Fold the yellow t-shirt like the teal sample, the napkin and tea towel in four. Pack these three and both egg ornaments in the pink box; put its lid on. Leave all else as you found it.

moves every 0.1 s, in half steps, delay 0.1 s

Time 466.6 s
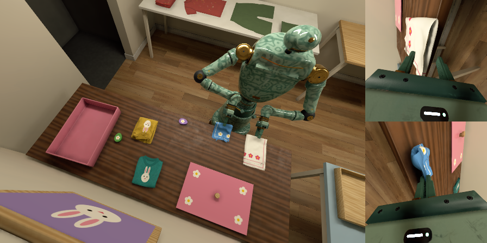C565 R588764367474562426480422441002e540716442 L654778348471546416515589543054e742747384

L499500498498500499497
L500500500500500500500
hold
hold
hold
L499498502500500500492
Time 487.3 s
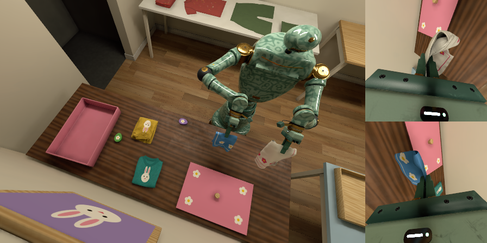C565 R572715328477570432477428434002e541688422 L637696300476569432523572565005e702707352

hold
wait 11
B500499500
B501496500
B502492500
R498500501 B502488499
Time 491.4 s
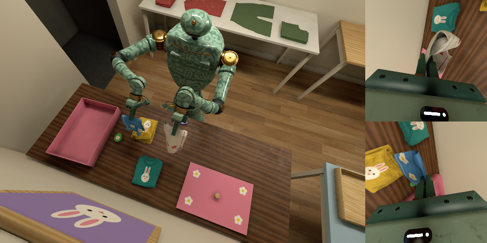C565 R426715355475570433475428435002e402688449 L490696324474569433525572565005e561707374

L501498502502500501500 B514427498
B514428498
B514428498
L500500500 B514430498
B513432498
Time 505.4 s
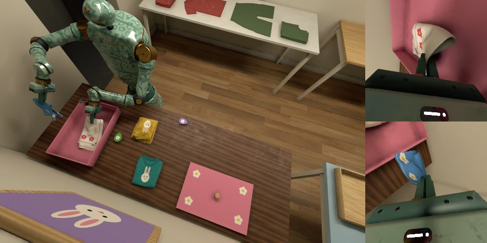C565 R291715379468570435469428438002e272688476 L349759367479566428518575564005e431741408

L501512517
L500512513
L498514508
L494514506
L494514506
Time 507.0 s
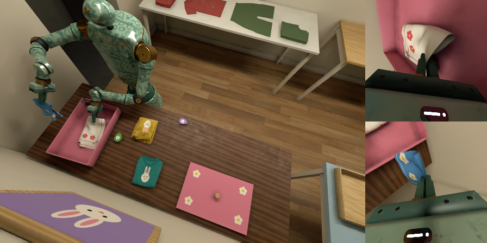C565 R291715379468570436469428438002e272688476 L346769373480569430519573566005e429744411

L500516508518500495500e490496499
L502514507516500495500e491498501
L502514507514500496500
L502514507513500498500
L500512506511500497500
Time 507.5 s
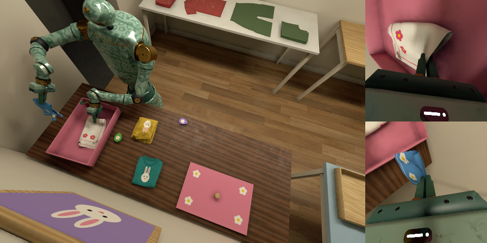C565 R291715379468570436469428438002e272688476 L346772375483578440521563575005e427743412

L501506502507500498500
hold
L502500501
hold
L500500500500500500510
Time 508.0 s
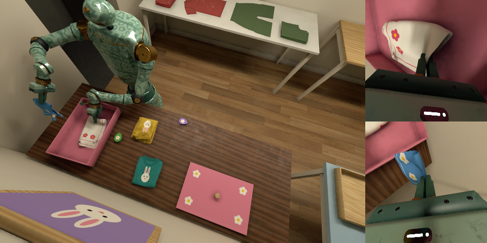C565 R291715379468570435469428438002e272688476 L346774375484581444522558578005e426743412

L500498500500500500503
L502496501500500500497
L501496502500500500506
hold
L499498502
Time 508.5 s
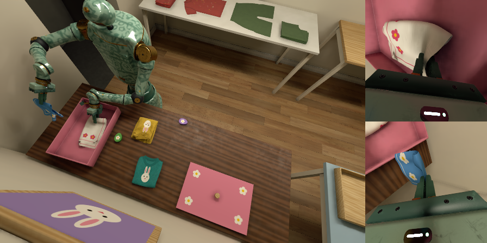C565 R291715379468570435469428438002e272688476 L347774375484581444522558578014e426743412

hold
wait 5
L501496502507500498515
L502494507514500496531
L503494509516500496500
L504494507514500496514
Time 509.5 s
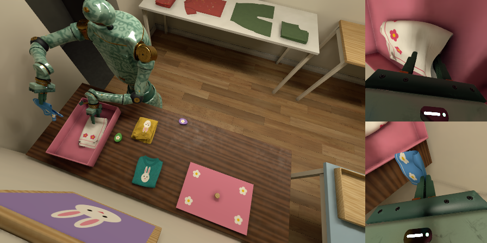C565 R291715379468570436469428438002e272688476 L347773376485585449523553582045e425743413

L502492507514500496500
L502494507514500496513
L502492507514500496500
L502490507514500496500
L501482504511500497500
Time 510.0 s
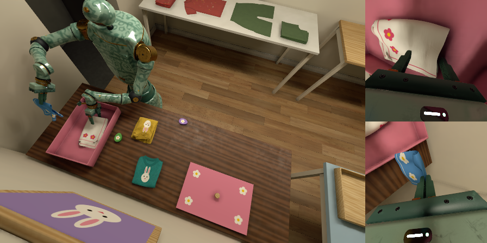C565 R291715379468570436469428438002e272688476 L347772378489591461525541588072e422743414

L501474502507500498504
L501468502507500498500
L502468501509500499500
L499468496511500497500
L499470489514500496503
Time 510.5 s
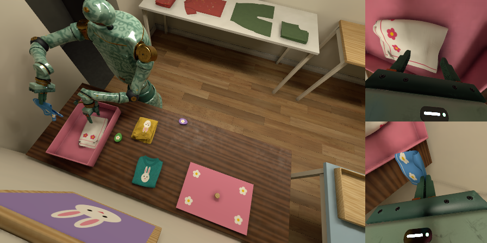C565 R291715379468570435469428438002e272688476 L348765378490595469526533591076e418741415

L496470478514498494500
L495470467516498495500
L493468460516500495500
L494470458516500496500
L496480474
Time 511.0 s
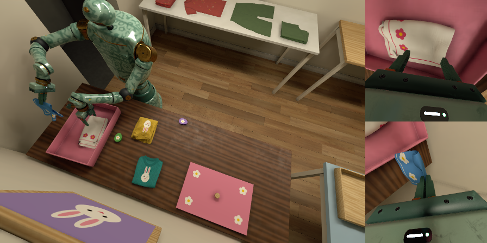C565 R291715379468570436469428438002e272688476 L346757371496598483527517595079e409732411

hold
hold
L502498501
L502502501502500501500
L503518505506496506500
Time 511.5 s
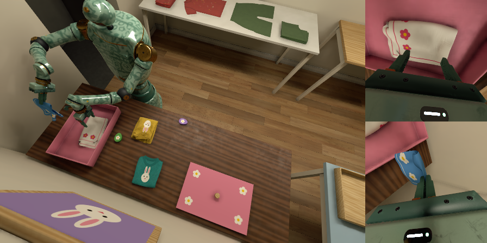C565 R291715379468570435469428438002e272688476 L346755368496599486527515595079e407728409

L503536511513494512500
L504542514517492514500
L504538514517492514500
L501536511516492515500
L500532508514492515500
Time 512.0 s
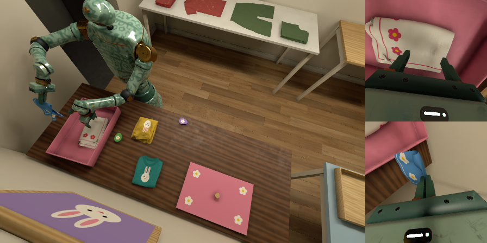C565 R291715379468570436469428438002e272688476 L346764371486599498520505598079e411733410

L501528504510494509500
L501524502
L502524501
L500522500
L500518500
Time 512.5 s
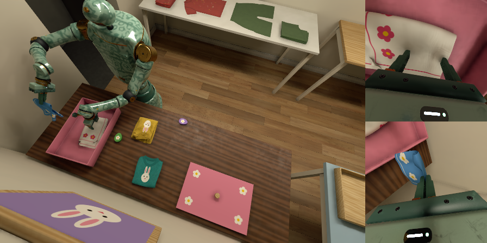C565 R291715379468570436469428438002e272688476 L346772372480598503516500599079e415736410

L499514502
L499512502
L502512501
L502510501
L500508500
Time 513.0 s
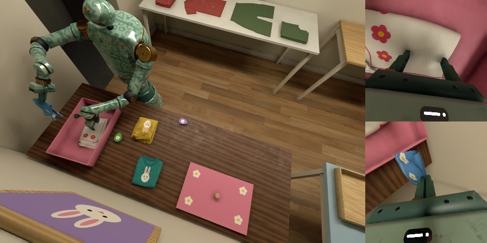C565 R291715379468570435469428438002e272688476 L346776372480598503516500599079e415736411

hold
hold
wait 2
L501504502
L501506502
hold
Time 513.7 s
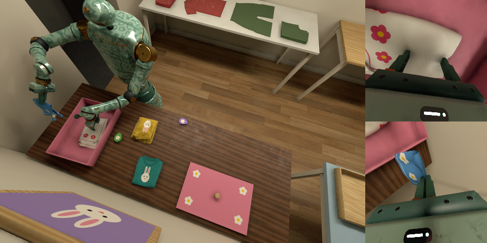C565 R291715379468570435469428438002e272688476 L346777372480598503516500599079e416737411

L499506502
hold
L501506502
L502506501
L502506492502502501500
L503506484
L505506478500504500500
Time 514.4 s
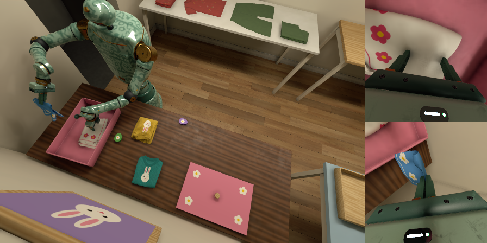C565 R291715379468569435469428438002e272688476 L346777371480598503517500598079e416736410

L505506476
L505506476501504498500
L506506475501504498500
L506506475500504500500
L505506476
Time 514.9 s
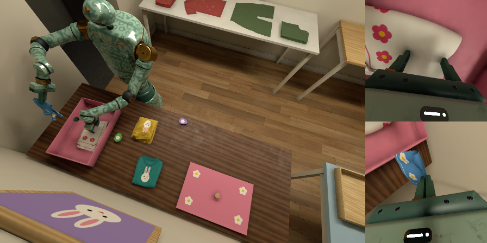C565 R291715379468569435469428438002e272688476 L347777366481598504521500598079e415732407

L505506485500502500500
hold
hold
hold
L504506489
L504506480501502498500
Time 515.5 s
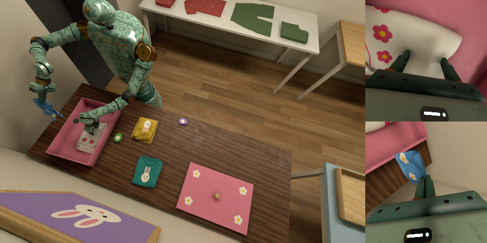C565 R291715379468569435469428438002e272688476 L347777363480598504523500597079e414731405

L505506476
L505504476500502500500
L505504476500502500500
L505504476500502500500
L505504476500502500500
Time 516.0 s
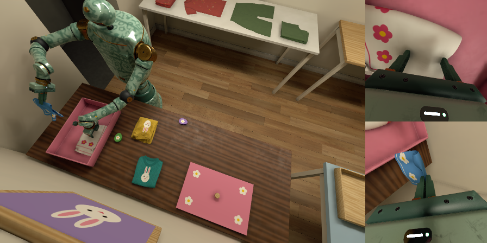C565 R291715379468569435469428438002e272688476 L347777357480598505525500597079e413726402

L505504476500502500500
L506504475499504498500
L503504476
L503504476500502500500
L505504478
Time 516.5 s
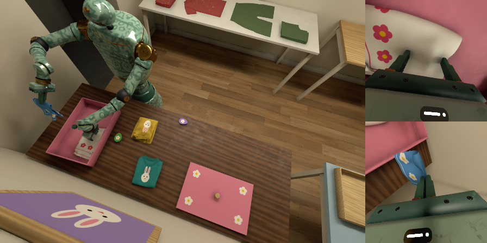C565 R291715379468569435469428438002e272688476 L348777351481598505527500596079e410719399

L504504487
hold
hold
hold
L502494499
L504484499
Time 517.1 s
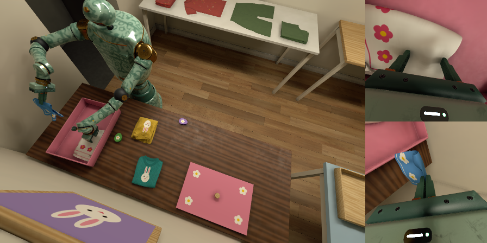C565 R291715379468569435469428438002e272688476 L348777348481598505528500596079e408715398

L502474501
L501468502500502500497
L505462506498502501500
L510456507495500503500
L519448512493500502500
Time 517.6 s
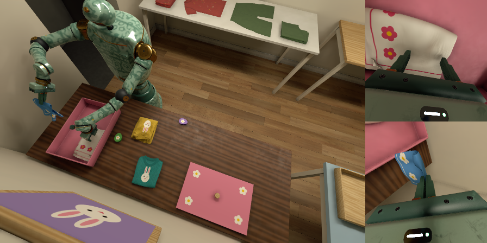C565 R291715379468570435469428438002e272688476 L349770349481598505529501596076e411717397

L524442516493500502496
L530440520493500502500
L531440522493500502497e527524502
L533442523
L533446521496500501497
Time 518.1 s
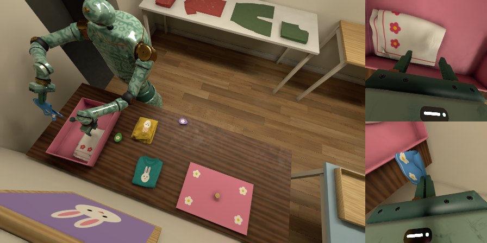C565 R291715379468570435469428438002e272688476 L355755353478597498528509596069e418727399

L534452519497500503500e538506486
L538454518498502506497e562494469
L542456519499502504500e577482459
L546458520499500504497e584474457
L548460521501500504500e588468460
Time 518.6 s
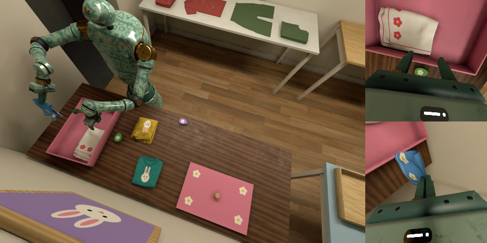C565 R291715379468570435469428438002e272688476 L365742357474596494528514595063e431727394

L547464518501502504500e576470471
L531478514
hold
hold
hold
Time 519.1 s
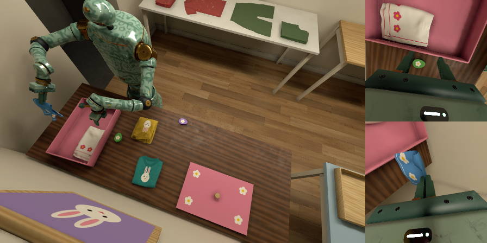C565 R291715379468569435469428438002e272688476 L374735361472596493528515595060e446722388

hold
hold
hold
hold
R522498477498498501500
R542500452495494503500
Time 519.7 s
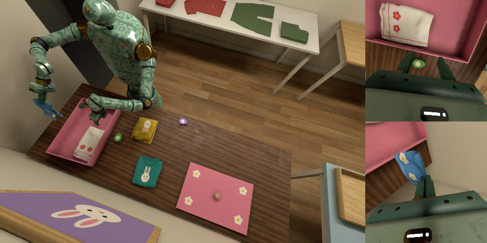C565 R291715379468570436469428438002e272688476 L374735361472596494528515595060e446722388

R550502440495492503500
R547502443495492503500
R542502446495494503500
R539504449493494502500
R534506450493492502500
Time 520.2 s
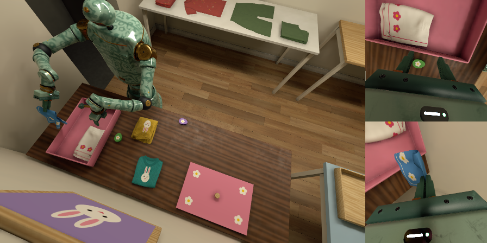C565 R302716365470566431474425439002e280690463 L374735361472596494528515595060e446722388

R532508451495492503500
R525508453495494503500
R520508456493494502500
R516510455493494502500
R513512456493494502500
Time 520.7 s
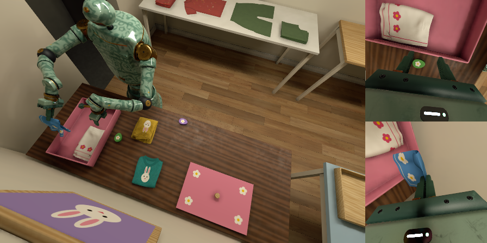C565 R310718351473562426479422441002e288693454 L374735361472596494528515595060e446722388

R512516455493496502500
R511518457491496501500
R508522459491496501500
R506522460493496502500
R502522465493496502500
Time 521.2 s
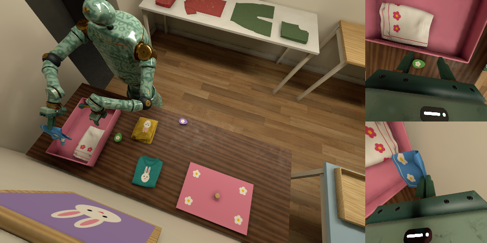C565 R312723339476557421483418446002e296696448 L374735361472596494528515595060e446722388

R501522469493496502500
R499522475493498502500
R496522478493498502500
R498522480
R495520482496500501500
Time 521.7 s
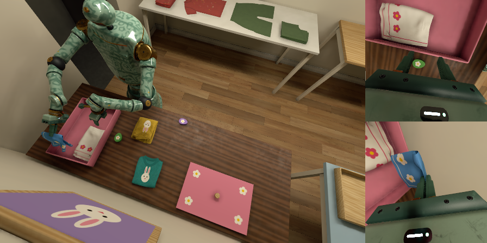C565 R313729331477552418486415450002e303699445 L374735361472596494528515595060e446722388

R496520484
R496522486495500503500
R498520487
R498520487496500501500
R497520489496500501500
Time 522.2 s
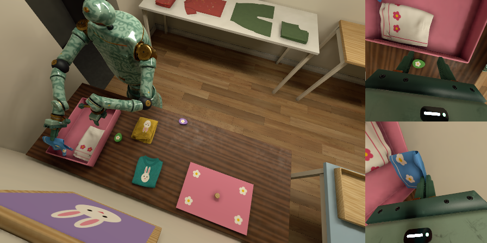C565 R312734326476549416487413453002e308701443 L374735361472596494528515595060e446722388

R499522491
R500522494498500501500
R501520496496500501500
R498512499
hold
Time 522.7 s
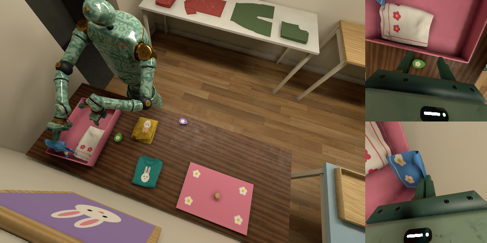C565 R311740323476546415487411455002e313704441 L374735361472596494528515595060e446722388

hold
hold
R501506504
R498514508502500501500
R499518510
R500518513504500499500
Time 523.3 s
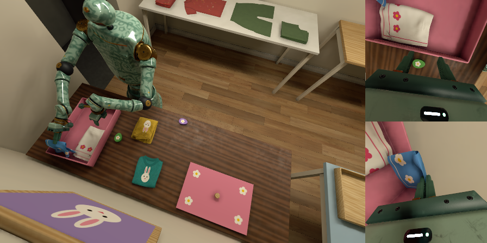C565 R311743324476546415487411456002e312706442 L374735361472596494528515595060e446722388

R501518517507500498500
R502520520507500498500
R504522522507500498500
R505522525507500498500e483502509
R505522525507500498500e483502509
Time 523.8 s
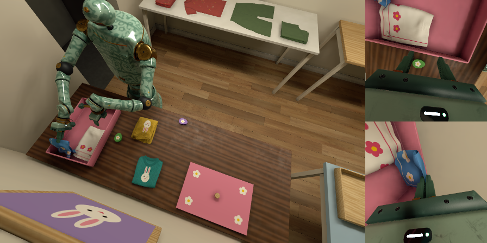C565 R311749328477551417486414451002e309708444 L374735361472596494528515595060e446722388

R507522525509500499500
R507524525509500497500
R507522525509500497500
R506524527511500497500
R508526530511500497500
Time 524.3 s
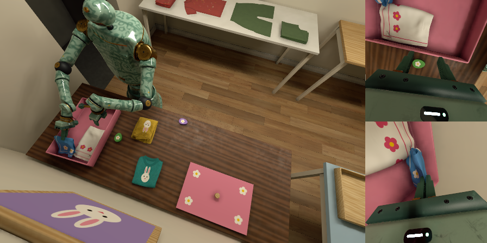C565 R313755335478557421484418445002e305709447 L374735361472596494528515595060e446722388

R508526528509500497500
R508524528509500497500
R507522525511500497500
R507522525511500497500
R507522525511500497500
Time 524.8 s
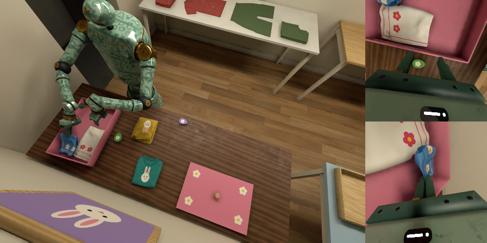C565 R314762342479565427482424437002e303712449 L374735361472596494528515595060e446722388

R507522525511500497500
R507520525511500497500
R508518523511500497500
R506518521511500497500
R507518519511500497500
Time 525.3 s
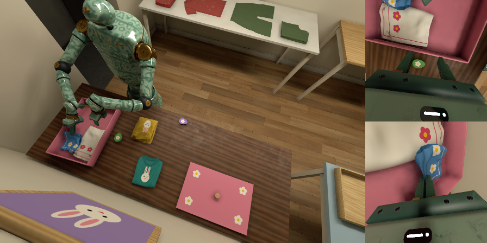C565 R316768348481573434480431430002e301713451 L374735361472596494528515595060e446722388

R505518516511500497500
R504516514509500497500
R505516512507500498500
R503514511504500499500
R502508507504500499500
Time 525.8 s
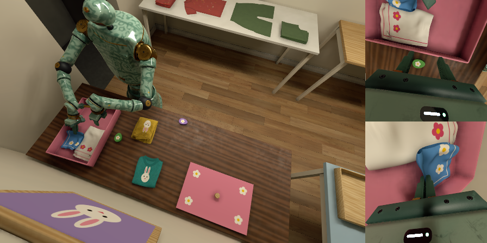C565 R318773352483579441478438424002e302714451 L374735361472596494528515595060e446722388

hold
hold
hold
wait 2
R501500502498500501510
R501500504496500501511
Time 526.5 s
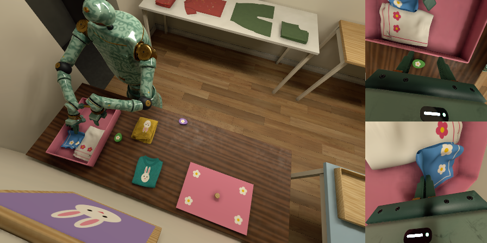C565 R318774353484580442478440423002e302714451 L374735361472596494528515595060e446722388

R501500504496500501500
hold
R501500502498500501500
hold
hold
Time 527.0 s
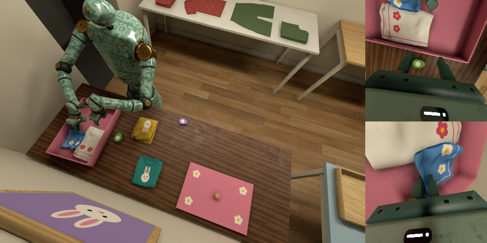C565 R318774353483578440479437425013e301715452 L374735361472596494528515595060e446722388

hold
R502498507
R504498514500500500503
R504498516
R505498516
